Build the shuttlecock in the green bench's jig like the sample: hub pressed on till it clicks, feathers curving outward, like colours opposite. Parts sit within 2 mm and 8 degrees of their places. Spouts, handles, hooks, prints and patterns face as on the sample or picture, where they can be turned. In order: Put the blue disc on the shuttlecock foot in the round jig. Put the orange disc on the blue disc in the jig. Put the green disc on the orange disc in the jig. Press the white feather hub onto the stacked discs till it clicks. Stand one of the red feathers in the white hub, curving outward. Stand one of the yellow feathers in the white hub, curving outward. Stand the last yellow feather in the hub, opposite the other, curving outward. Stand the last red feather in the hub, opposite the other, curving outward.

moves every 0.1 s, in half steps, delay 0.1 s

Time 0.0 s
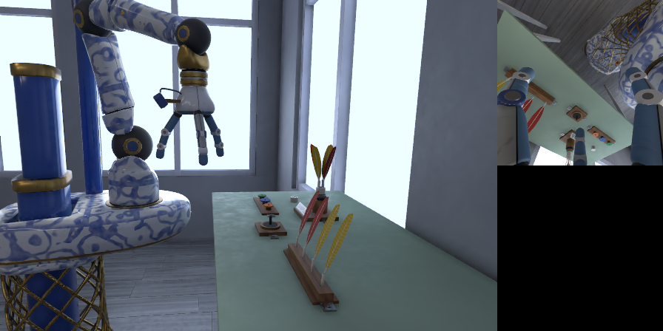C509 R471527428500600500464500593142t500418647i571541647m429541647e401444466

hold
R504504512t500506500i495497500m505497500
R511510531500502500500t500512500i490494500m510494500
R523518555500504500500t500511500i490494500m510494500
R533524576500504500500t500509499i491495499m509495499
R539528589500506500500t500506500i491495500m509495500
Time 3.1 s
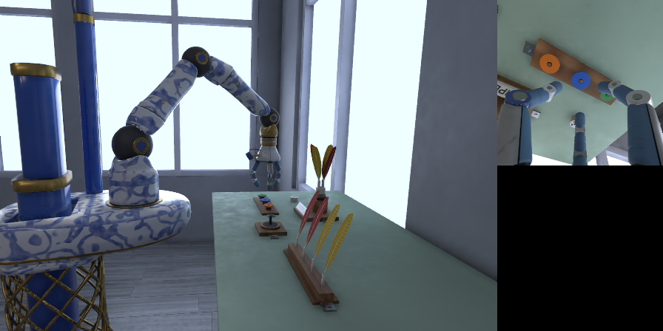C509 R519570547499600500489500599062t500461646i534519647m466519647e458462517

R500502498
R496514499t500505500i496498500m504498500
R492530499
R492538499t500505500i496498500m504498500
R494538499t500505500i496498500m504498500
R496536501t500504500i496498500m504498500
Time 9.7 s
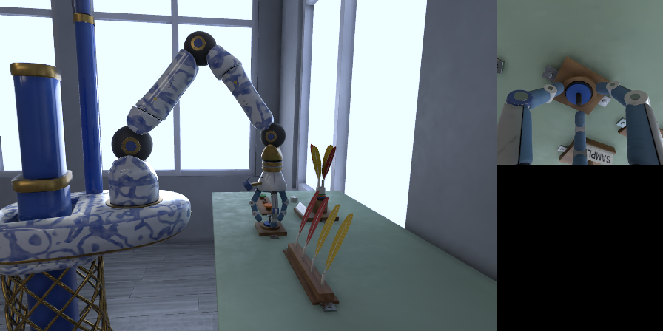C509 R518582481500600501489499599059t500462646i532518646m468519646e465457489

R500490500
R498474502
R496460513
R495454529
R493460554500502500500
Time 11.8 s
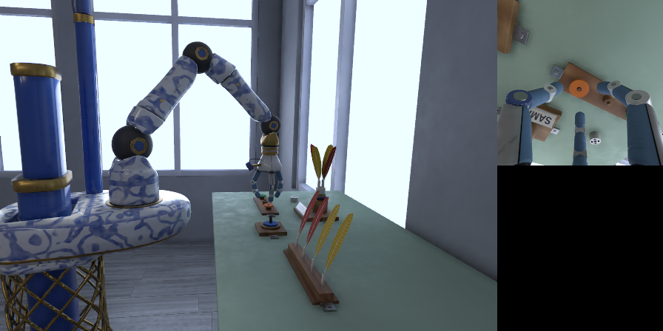C509 R520576529500600500489500599060t500462646i533519646m467519646e461460510

R500528500t500504500i496498500m504498500
R500524500t500504500i496498500m504498500
R500512500t500504500i496498500m504498500
Rt500504500i496498500m504498500
R500500500t500504500i496498500m504498500
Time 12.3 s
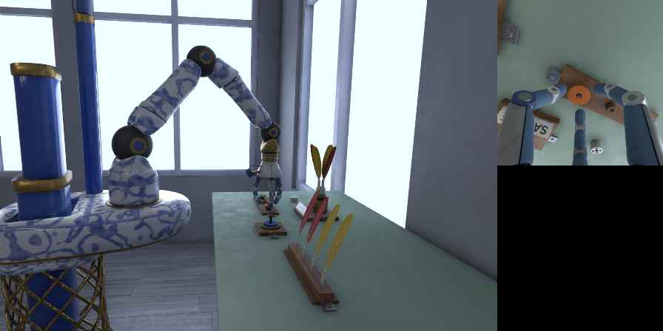C509 R520582529500600500489500599046t500469646i527515646m473516646e463463511

Rt500504500i496498500m504498500
Rt500504500i496498500m504498500
Rt500504500i496498500m504498500
Rt500504500i496497500m503498500
Rt500504500i496497500m504498500
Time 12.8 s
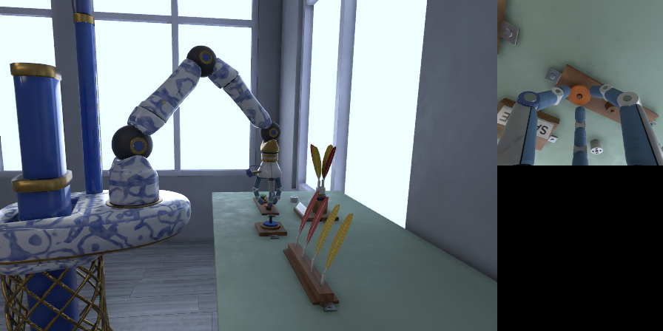C509 R520582529500600500489500599034t500475646i521513646m478513646e463463511

Rt500499500i496497500m503498500
Ri501500500m504497500
Rt500503499i497498499m502499499
Rt500508498i492496496m506496497
hold
hold
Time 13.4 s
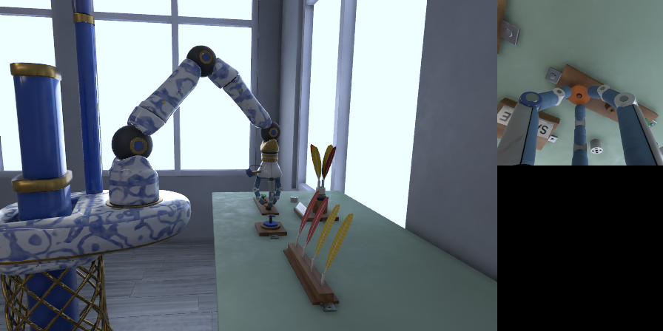C509 R520581529500600500489500599023t500479646i516509645m483510646e463463511

Rt500504498i494496497m506497497
Rt500505498i493496497m507496497
Rt500506497i492495496m508495496
Rt500507498i491494496m509495496
R500498500t500508497i489494495m510494495
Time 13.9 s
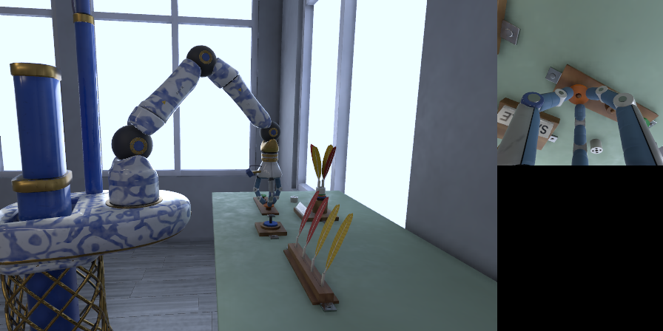C509 R520581529500600500489500599023t500479645i516509645m483510646e463463511

R500484500i488493494m511494494
R500468498t500507497i490494495m509495495
R499458482t500505498i493496497m507496497
R498458462
R498470436e483478470
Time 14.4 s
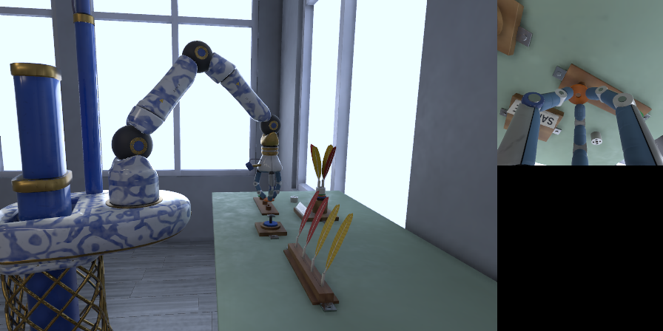C509 R520574526500600500489500599023t500479646i516509646m483510645e460460509

R496482414e488482465
R496490403
R496492399
R496494399
R496496401
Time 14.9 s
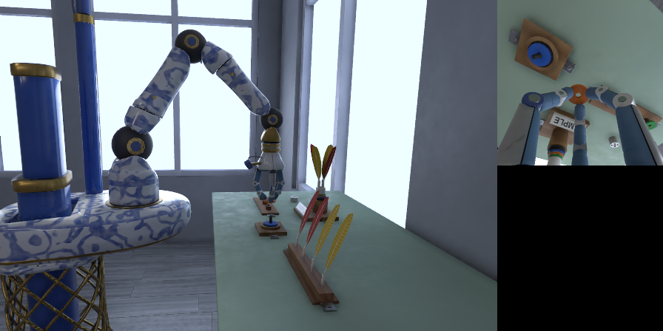C509 R519570502500600501489499599023t500479646i516509646m483510646e457454498

R497500409
R498506425
R498514452
R498522476
R498516490
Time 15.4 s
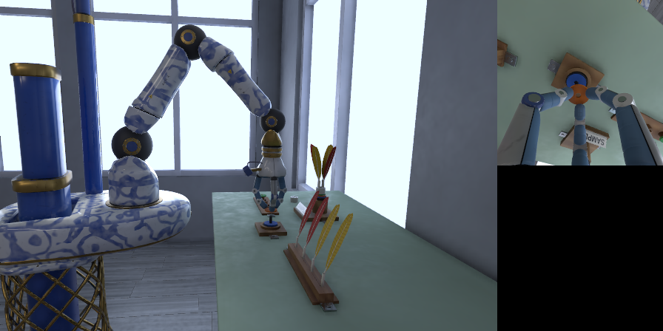C509 R518573482500600501489499599023t500479646i516509646m483510646e459454489

hold
hold
hold
R502504502
R502508502
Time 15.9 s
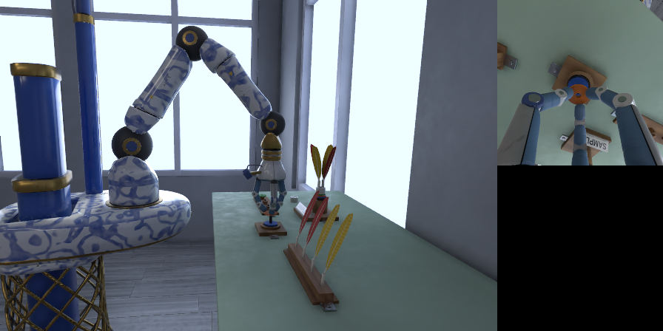C509 R518574481500600500489500599023t500479646i516509646m483510646e460454489

R500510500
R500512500
R500516500
R500518500
R500516500
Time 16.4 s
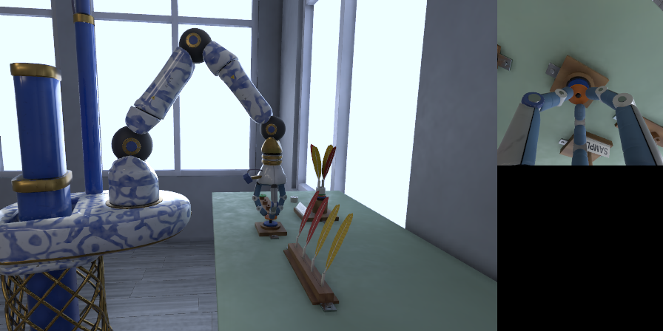C509 R518577482500600500489500599023t500479646i516509646m483510646e462455489

R500516500
R500512500
R500506500
R500502500
hold
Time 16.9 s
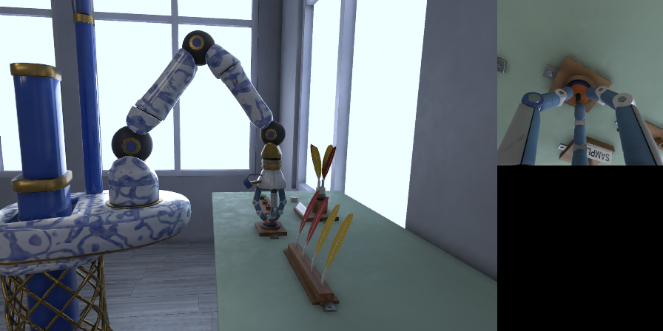C509 R518581481500600500489500599023t500479646i516509646m483510646e464457490

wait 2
Rt500500499i498499498m502499498
Rt500491500i508504500m493504500
Rt500485501i515508501m486508501
Ri515509502m486508502
hold
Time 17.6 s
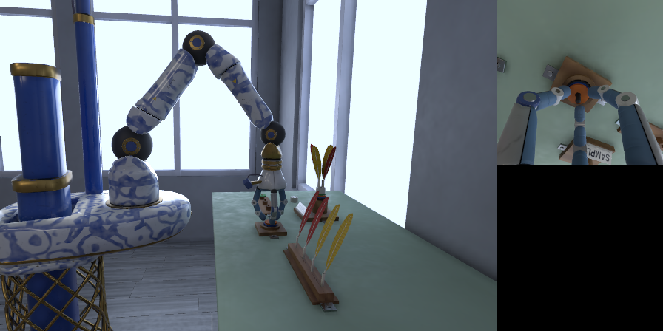C509 R518581481500600500489500599037t500471646i522512646m478512646e464457490

hold
Rt500499500
R500496500
R498480502
R500462510
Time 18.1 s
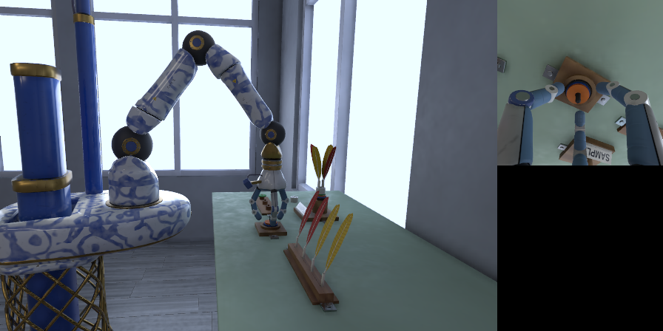C509 R518580481500600500489500599056t500464647i531518647m469518647e464457490

R500458535
R498460563e472488527
R498472587e478494536
R498484602e486500539
R497492608e492506540
